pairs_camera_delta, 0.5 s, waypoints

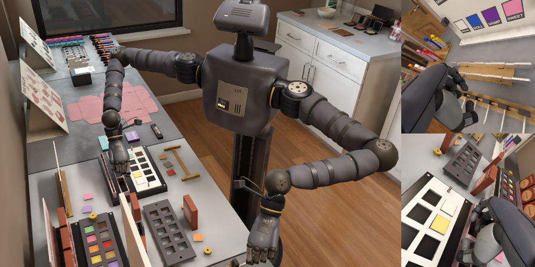R -300 156 1459, -2 83 56, 37 53 -76, 21, tips 17 22 106, 17 71 107, 6 44 71, -10 40 63, -22 39 57. L 150 344 1016, -1 83 56, 41 -51 76, 10, tips 17 -29 106, 17 -65 108, 6 -44 74, -10 -40 66, -22 -39 59. Base. Camera 1019, 1 -83 -56

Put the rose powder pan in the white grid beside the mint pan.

R: position x=-126 y=+55 z=-45 rotation rx=+0.1 ry=+0.6 rz=+0.0 grip=+1 thumb thumb_x=+0 thumb_y=+0 thumb_z=+0 index index_x=-1 index_y=+1 index_z=+1 middle middle_x=+0 middle_y=+0 middle_z=+3 ring ring_x=+0 ring_y=+0 ring_z=+3 little little_x=+1 little_y=+0 little_z=+2 | L: position x=-1 y=+1 z=+0 grip=-1 thumb thumb_x=+0 thumb_y=+0 thumb_z=+0 index index_x=+0 index_y=+0 index_z=+0 middle middle_x=+0 middle_y=+0 middle_z=+0 ring ring_x=+0 ring_y=+0 ring_z=+0 little little_x=+1 little_y=+0 little_z=+0 | base forward=+0 left=+0 turn_left=+0.0
